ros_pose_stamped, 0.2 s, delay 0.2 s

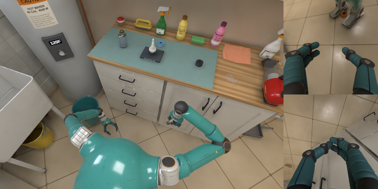R 444 -205 712, 6 1 -100, 48 88 4, 0, tips 0 -3 145, 12 5 147, -12 6 146. L 358 286 281, -34 -65 -68, -71 65 -27, 58, tips 0 38 146, 12 -37 147, -12 -37 147. Base. Camera 1 -154 1638, 52 21 -83, 36 -93 -1
right_pose: {position: {x: 0.4437, y: -0.2048, z: 0.7116}, orientation: {x: 0.247, y: 0.968, z: 0.012, w: 0.028}}
right_gripper: {position: 0.0000}
right_thumb: {thumb_x: 0.0000, thumb_y: -0.0032, thumb_z: 0.1446}
right_index: {index_x: 0.0115, index_y: 0.0055, index_z: 0.1470}
right_middle: {middle_x: -0.0115, middle_y: 0.0061, middle_z: 0.1464}
left_pose: {position: {x: 0.3584, y: 0.2855, z: 0.2814}, orientation: {x: 0.321, y: -0.859, z: 0.268, w: 0.295}}
left_gripper: {position: 0.0580}
left_thumb: {thumb_x: 0.0000, thumb_y: 0.0383, thumb_z: 0.1459}
left_index: {index_x: 0.0115, index_y: -0.0368, index_z: 0.1468}
left_middle: {middle_x: -0.0115, middle_y: -0.0368, middle_z: 0.1468}
base: {forward: 0.0000, left: 0.0000, turn_left: 0.000}

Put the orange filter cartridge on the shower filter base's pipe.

right_pose: {position: {x: 0.4435, y: -0.2048, z: 0.7116}, orientation: {x: 0.247, y: 0.968, z: 0.012, w: 0.028}}
right_thumb: {thumb_x: 0.0000, thumb_y: -0.0020, thumb_z: 0.1436}
right_index: {index_x: 0.0115, index_y: 0.0024, index_z: 0.1457}
right_middle: {middle_x: -0.0115, middle_y: 0.0041, middle_z: 0.1455}
left_pose: {position: {x: 0.2955, y: 0.2519, z: 0.2196}, orientation: {x: 0.364, y: -0.825, z: 0.253, w: 0.350}}
left_gripper: {position: 0.0585}
left_thumb: {thumb_x: 0.0000, thumb_y: 0.0381, thumb_z: 0.1459}
left_index: {index_x: 0.0115, index_y: -0.0373, index_z: 0.1469}
left_middle: {middle_x: -0.0115, middle_y: -0.0373, middle_z: 0.1469}
base: {forward: 0.0001, left: 0.0001, turn_left: 0.000}
